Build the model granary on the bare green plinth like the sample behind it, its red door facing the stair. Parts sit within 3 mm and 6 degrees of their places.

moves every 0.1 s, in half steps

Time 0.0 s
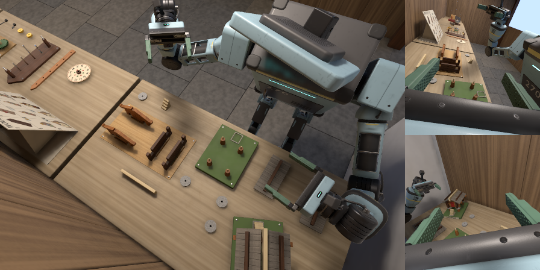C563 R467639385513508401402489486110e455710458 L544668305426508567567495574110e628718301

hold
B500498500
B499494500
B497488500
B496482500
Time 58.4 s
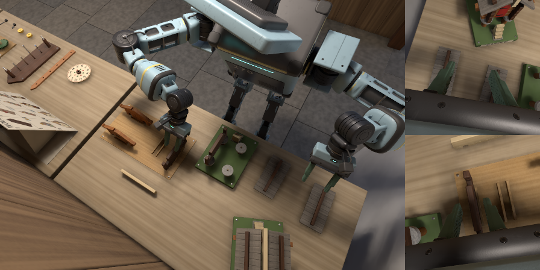C563 R456719347473587459415499553038e420665427 L578694301473584453413500550060e663675342

R500522492497500500500
R498536490
R497546494
R498540496
R498528496
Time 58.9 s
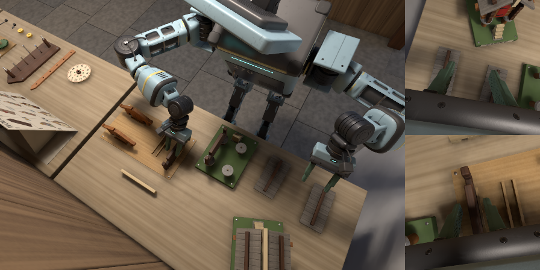C563 R455728345473586458415500553038e421671426 L578694301473584453413500550060e663675342

hold
R500504500
hold
R500500500500500500469
hold
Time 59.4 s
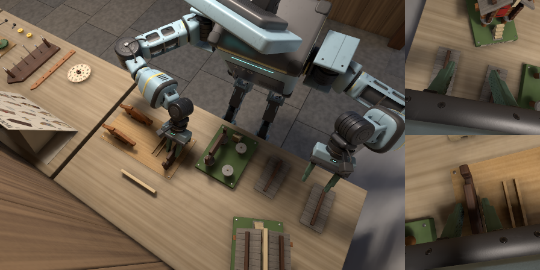C563 R455730344473586457415500553025e421672425 L578694301473584453413500550060e663675342

hold
hold
hold
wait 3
R500474500
R504448498
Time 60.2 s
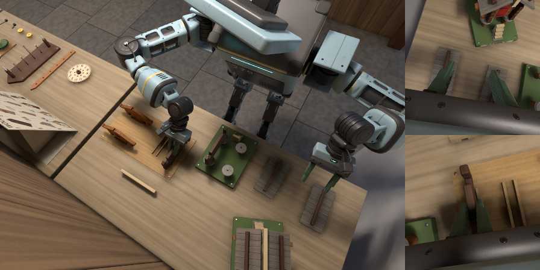C563 R455726344473586457415500553014e421671426 L578694301473584453413500550060e663675342

R521428495e508454491
R542422493e520454472
R560420488e528452461
R570428486
R576430483
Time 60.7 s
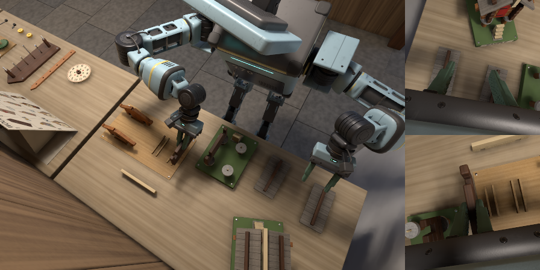C563 R469706342473586457416500554014e427659418 L578694301473584453413500550060e663676342

R579442483
R584448483
R587454483501498501500
R590462483
R594472481
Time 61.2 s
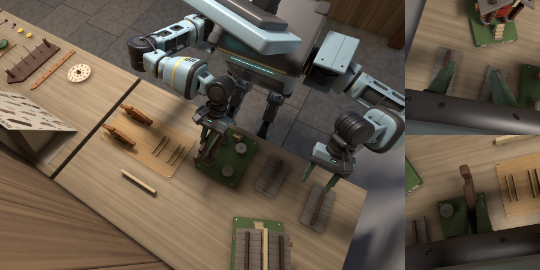C563 R493693337473587458415499553014e442650404 L578694301473584453413500550060e663676342

R597494481499500499500e576484448
R594518481e572496452
R580546485
R565570489
R542574493
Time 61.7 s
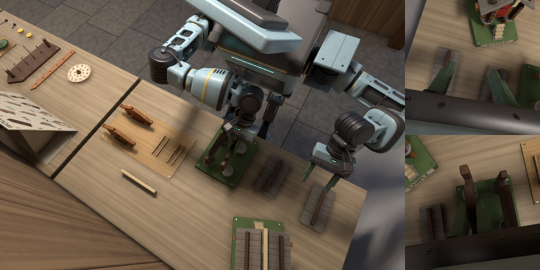C563 R515704332473586457415500553014e460652391 L578695301473584453413500550060e663675342

R525564496
R510536498
R503512500501500499500
hold
hold
hold
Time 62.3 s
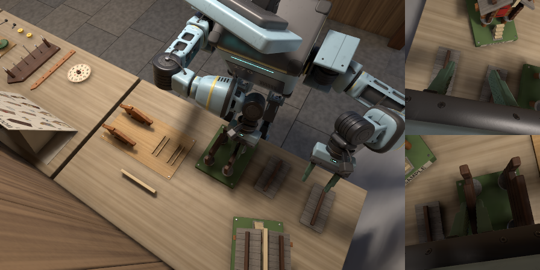C563 R517711332474587458415500553014e462657389 L578694301473584453413500550060e663675342

R497502500499500501500
R497504500496502502500
R499508501
R500510500
R500512500
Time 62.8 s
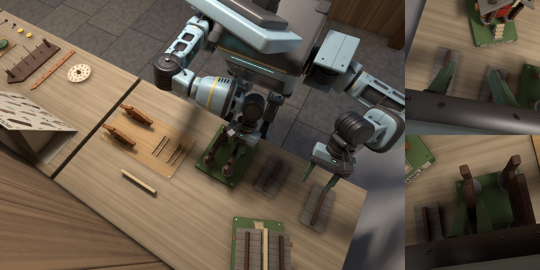C563 R516712332473586457416500554014e462658389 L578694301473584453413500550060e663675342

R500512500
R499514499
R499512499
R499510499
hold
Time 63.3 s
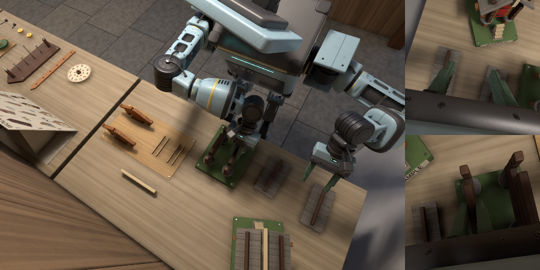C563 R516715332473586457416500554014e462659388 L578694301473584453413500550060e663675342

hold
R499500499
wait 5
R499500499500500500517
hold
hold
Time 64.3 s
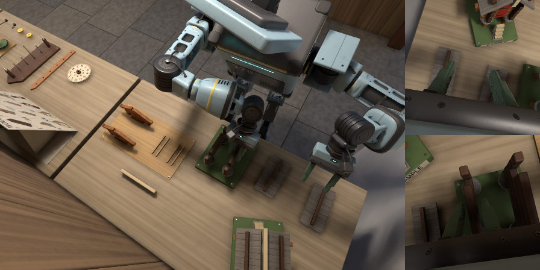C563 R516715332473586457416500554031e462659388 L578694301473584453413500550060e663675342

hold
hold
hold
hold
R503468506
R505436510500498500500
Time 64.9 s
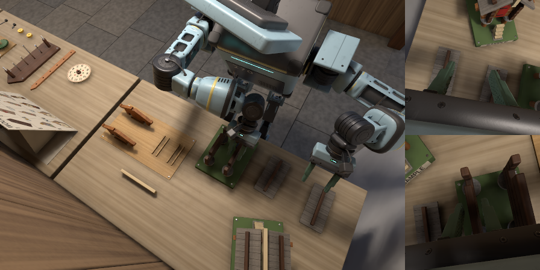C563 R517710333473586456416500554031e462658389 L578694301473584453413500550060e663675342

R492422517500490500500
R475430523501478501507
R447446533501470501500
R426466541500464500500
R415484547501462499500
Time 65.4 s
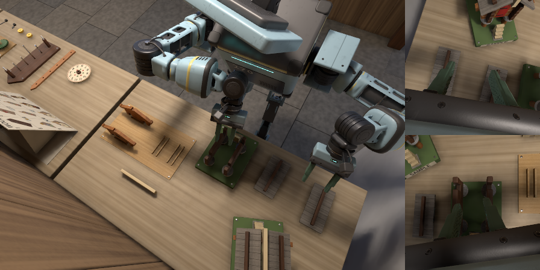C563 R505696341484586452405500531038e447651399 L578694301473584453413500550060e663675342

R414492548503464500500e398512588
R414498548501464501500e408516595
R415500547500462500500e416528602
R414504545501462499500e422534610
R412506547503464500500
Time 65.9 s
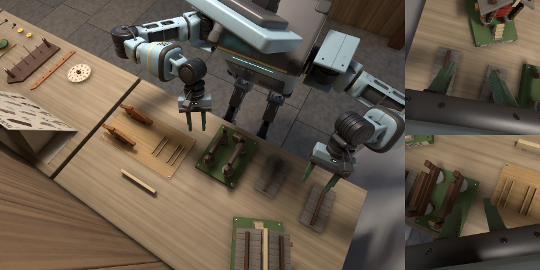C563 R481695354501587450400500497038e422657426 L578694301473584453413500550060e664675342

R414506548501464501500
R415512547501464501500
R415510547501462501500
R414510548501462501500
R414512548501462501500
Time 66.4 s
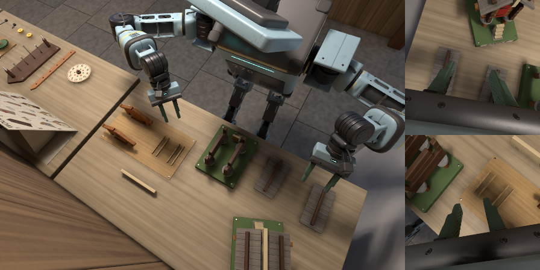C563 R458698368517587454407499463038e412667456 L578694301473584453413500550060e664675342

R412516547503462500500
R411518548503462500500
R411518548500462500500
R410520550500464500500
R410522550501464501500
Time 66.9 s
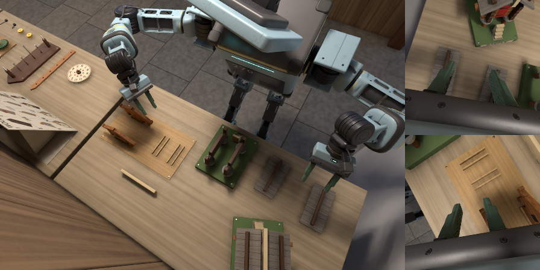C563 R434703381531588464425500434038e412672475 L578694301473584453413500550060e664675342

R413524550501464501500
R414526548501464501500e502500518
R425528542501468501500
R443526532499474501500
R468518517499484501500
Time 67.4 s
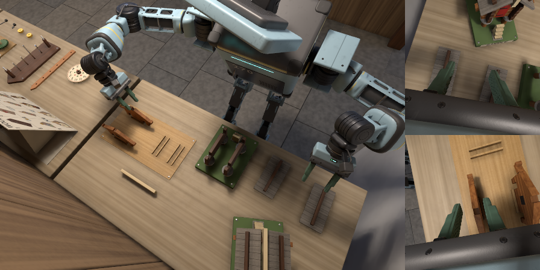C563 R414710393540588474446500416038e413673480 L578694301473584453413500550060e663675342

R489506506
R500500500501500501500
hold
hold
R500518497
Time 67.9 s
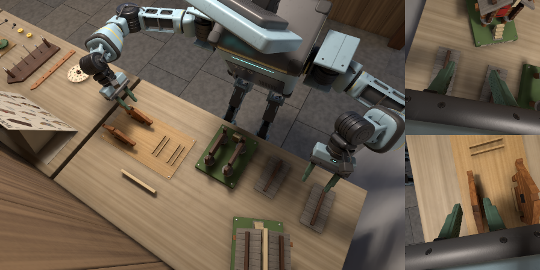C563 R414711393539588475447500415038e413674479 L578694301473584453413500550060e663675342

R501536496497502500500
R504548496
R506550497
R506542497
R504532498
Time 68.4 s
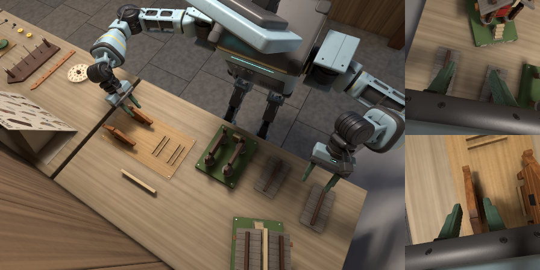C563 R415722392539588474446499416038e413676480 L578694301473584453413500550060e663675342

R503522500
R501516499
hold
R500502500
R500500500500500500470
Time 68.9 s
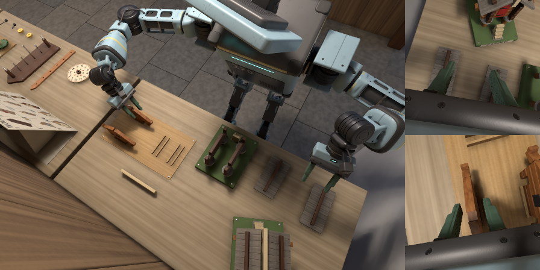C563 R415725392539588474446499416038e413677480 L578694301473584453413500550060e663675342

hold
hold
hold
hold
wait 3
R500472500
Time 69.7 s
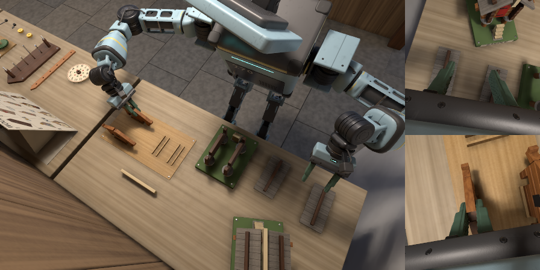C563 R415725392539588474446499416014e413677480 L578694301473584453413500550060e663675342

R504446498
R524428492
R547424481
R568432474e495478473
R582444468
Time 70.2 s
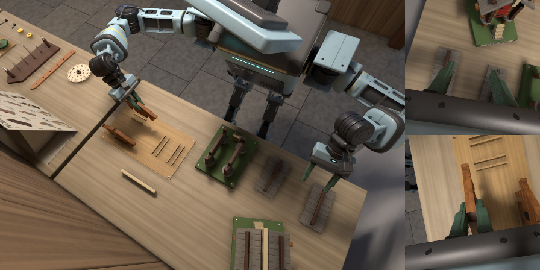C563 R427707387539588474446499416014e413673477 L578695301473584453413500550060e663675342

R587454466
R589460466
R591464464
R594466464500498500500
R594470464e501480438
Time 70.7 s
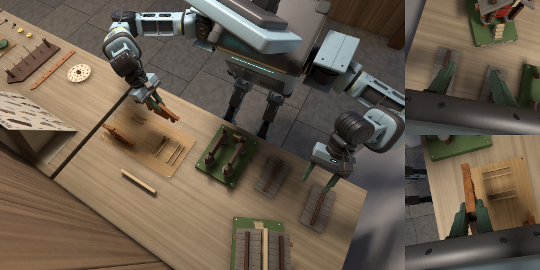C563 R451696377539588474447499415014e412670465 L578694301473584453413500550060e663675342

R595472463501500499500e503476435
R595476463
R595478463
R595480463
R598482463
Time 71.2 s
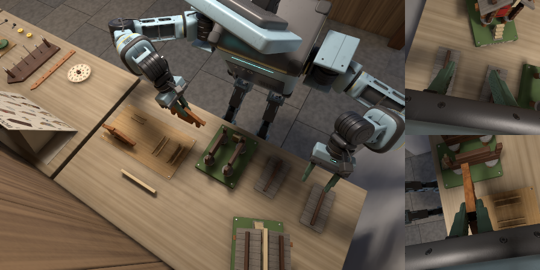C563 R477690367539588475446500416014e414664445 L578694301473584453413500550060e663675342

R598486463e530474418
R598488463e537472417
R596492461e541470421
R595496463
R595502463
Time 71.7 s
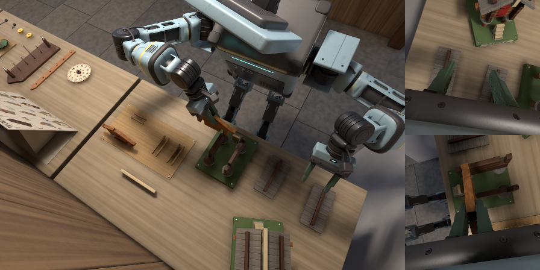C563 R504688356539588475446500416014e424657422 L578694301473584453413500550060e663675342

R595508463
R580518470500498500500
R559524478
R532518489
hold
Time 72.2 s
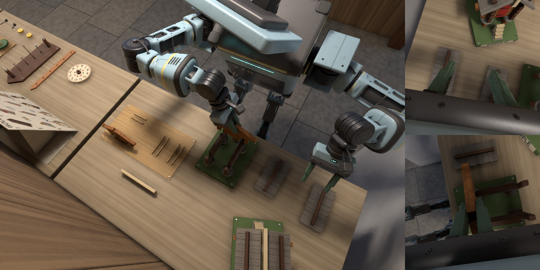C563 R520693350539588475447500415014e436656408 L578694301473584453413500550060e663675342

hold
hold
R501500499
R501504499499502499500
R501506499
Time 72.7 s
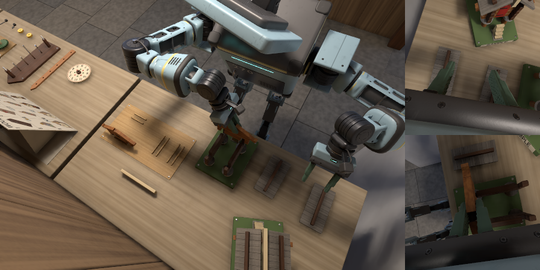C563 R520693350540588474446499416014e436656408 L578694301473584453413500550060e663675342

R500508500499502499500
R500510500
R500512500
R500512500
R500512500
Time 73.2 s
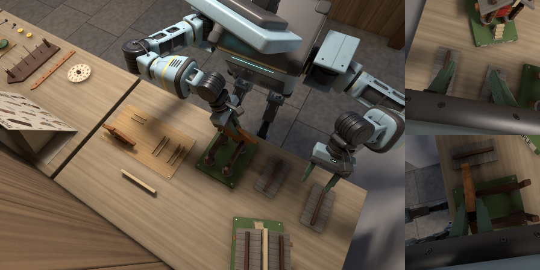C563 R520696350540588474446499416014e435658408 L578694301473584453413500550060e663675342

R500510500
R500510500
R500510500
R501512501
R501512501
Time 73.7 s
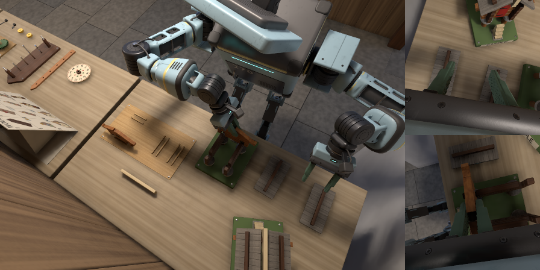C563 R520699350540588474446499416014e435659407 L578694301473584453413500550060e663675342

R500512500
R499510499e497498503
R500510500
R500510500
R500512500
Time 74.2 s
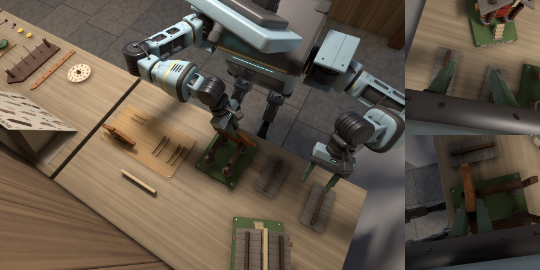C563 R520702350540588474446499416014e435660407 L578694301473584453413500550060e663675342

R500510500
R499512501
R500512500
R500512500
R500510500
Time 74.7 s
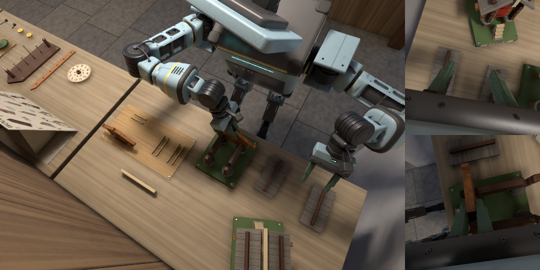C563 R520706350540588474446499416014e435662407 L578694301473584453413500550060e663675342

R500510500
R501510501
R501512501
R500510500
R500510500
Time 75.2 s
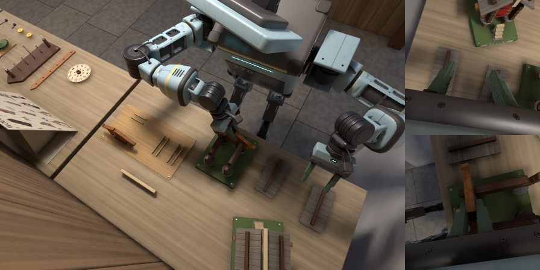C563 R520708350540588474446499416014e434664407 L578694301473584453413500550060e663675342

R500512500
R500510500
R500506500
hold
hold
R500500500500500500516
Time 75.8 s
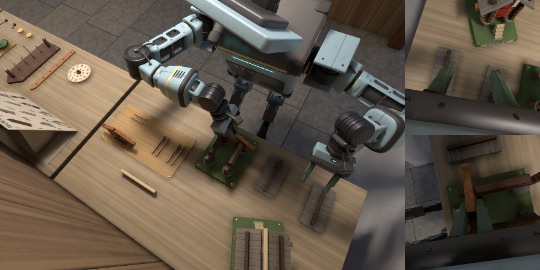C563 R520710350540588474446499416014e434664407 L578694301473584453413500550060e664675342

hold
hold
hold
hold
hold
R496470502
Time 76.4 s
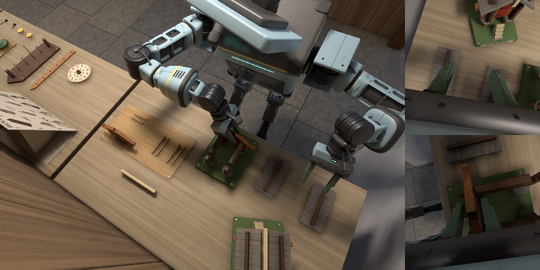C563 R520710350540588474446499416030e434664407 L578694301473584453413500550060e663675342

R490440505
R483422498
R477424487
R462448459e500482503
R450476434e503500494
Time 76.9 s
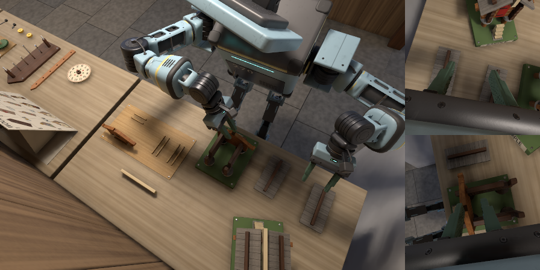C563 R513692345540588473446499416030e434658409 L578694301473584453413500550060e664675342

R455492434e507504490
R476494458
R513490509
R544492555
R552492570
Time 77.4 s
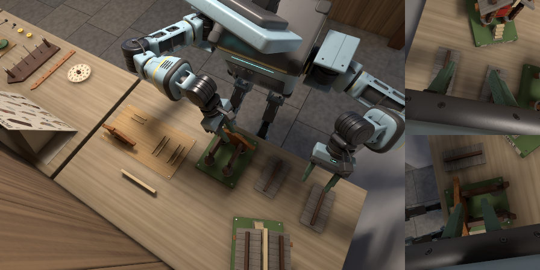C563 R514690345540588474446499416030e435657408 L578694301473584453413500550060e663675342

R543494559
R522498532
R507498510
hold
R500500500
hold
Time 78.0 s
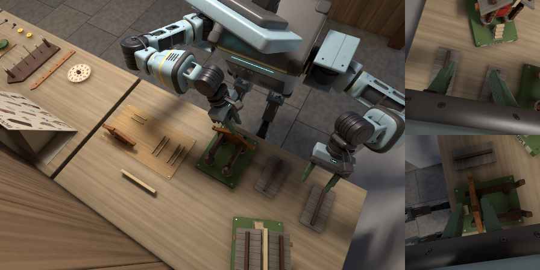C563 R519690351540588473446499416030e435655409 L578694301473584453413500550060e663675342

B499496506
B498489516
B498481527
B497474536
B496470542
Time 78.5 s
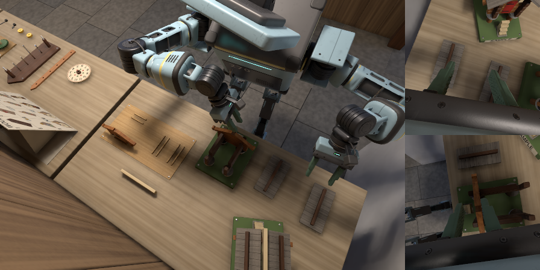C563 R520690353542588477452499412030e432655405 L583695307476584451410500543060e665675354

B496468546
B496468546
B496470543
B497473538
B498479530
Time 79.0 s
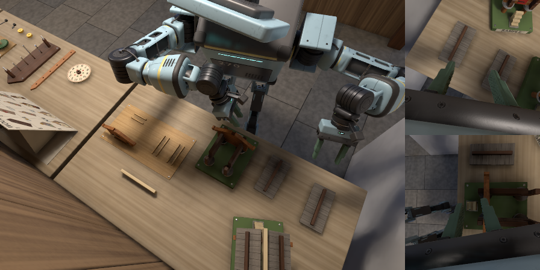C563 R522690357545588484467499406030e427655394 L591694322485584448404500528060e665675382

B498486520
B499494509
hold
hold
hold
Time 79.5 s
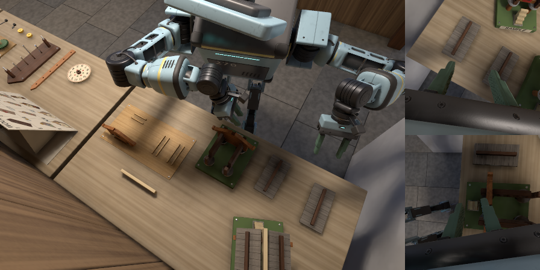C563 R523690358545588485471499404030e426655392 L593695326487584447403500524060e664675389

hold
hold
hold
hold
R471504502500502500508
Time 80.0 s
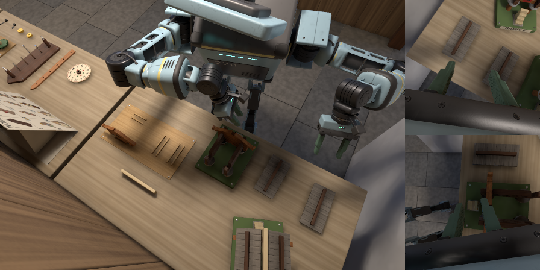C563 R522690358545588485471499404030e426655392 L593694326487584447403500524060e664675389

R437508503500504500500
R411510507500504500500
R402512508500506500500
R396512507500506500500
R398510506500506500500e432516569
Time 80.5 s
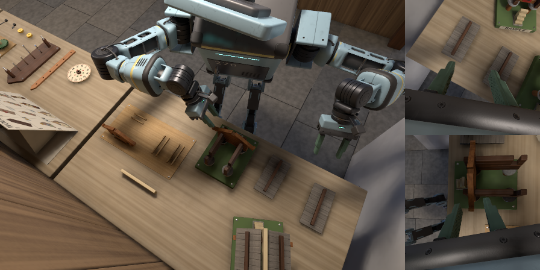C563 R497693360545588483466499406038e409660404 L593694326487584447403500524060e664675389

R398512506500506500500e436514576
R399512507500506500500
R397512508502506499500
R396512507500506500500
R397512504500506500500
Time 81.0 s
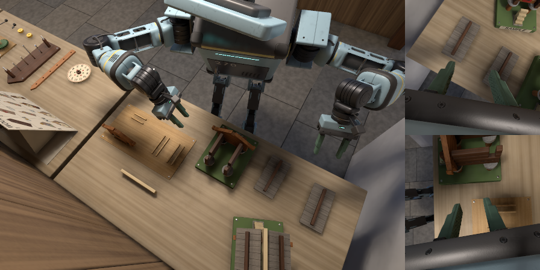C563 R469696362545587480460499408038e394666425 L593694326487584447403500524060e664675389

R398512506500506500500
R398514506500506500500
R398514506500506500500e482506563
R398514506500506500500
R398514506500506500500
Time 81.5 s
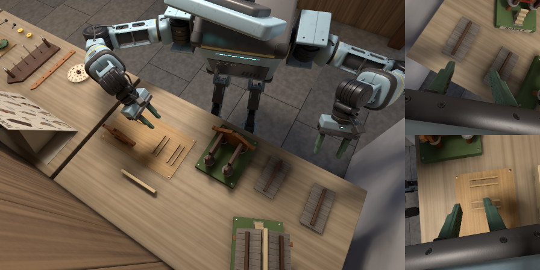C563 R441700364544587477455499411038e387670444 L593694326487584447403500524060e664675389

R398518506500506500500
R397518504500506500500
R400518505501506502500
R400520505500506500500
R400524505500508500500
